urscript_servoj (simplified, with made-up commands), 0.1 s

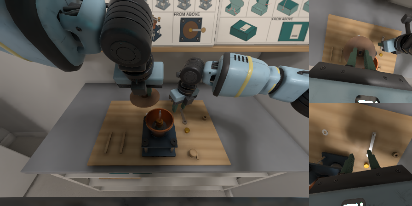R joints 117 30 -97 96 88 -80 -138, 530 -116 954, 10 5 -99, 42 -91 0, 40. L joints 147 20 -101 114 93 -78 -89, 456 34 1119, 44 -2 -90, -3 -100 1, 21. Torso joints 438. Base. Head 0 46. Camera 177 0 1351, 70 0 -72, 0 -100 0
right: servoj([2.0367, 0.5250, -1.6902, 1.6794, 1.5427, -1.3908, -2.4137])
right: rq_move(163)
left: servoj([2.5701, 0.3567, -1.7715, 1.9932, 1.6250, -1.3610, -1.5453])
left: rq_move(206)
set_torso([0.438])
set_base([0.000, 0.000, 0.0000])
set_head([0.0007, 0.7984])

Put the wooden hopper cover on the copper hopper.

right: servoj([1.9918, 0.5821, -1.7273, 1.6927, 1.5435, -1.3875, -2.5552])
left: servoj([2.6144, 0.2418, -1.7272, 1.9849, 1.6942, -1.3898, -1.4220])
left: rq_move(255)
set_head([0.0007, 0.7959])
